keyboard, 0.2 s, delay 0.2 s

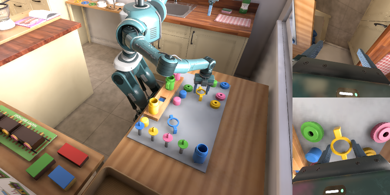R 347 746 868, 0 100 0, 99 0 -17, 62. L 484 450 1458, 0 100 0, 32 0 95, 110. Base. Camera 791, 0 68 74, 100 0 0

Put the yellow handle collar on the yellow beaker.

R> a3 r19 s3 x5
